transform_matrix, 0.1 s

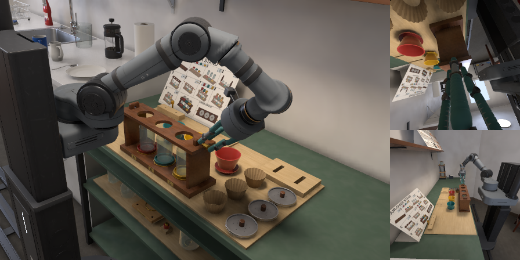R 321 -303 986, 1 69 -72, -87 -35 -34, 31. Base. Camera -359 -934 1500, 62 63 -46, 73 -68 5
matrix: 0.492 -0.871 0.006 0.321 -0.632 -0.353 0.690 -0.303 -0.599 -0.343 -0.724 0.986; gripper: 0.031
base: 0.000 0.000 0.000

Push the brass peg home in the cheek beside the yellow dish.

matrix: 0.492 -0.870 0.006 0.320 -0.632 -0.352 0.691 -0.312 -0.599 -0.344 -0.723 0.986
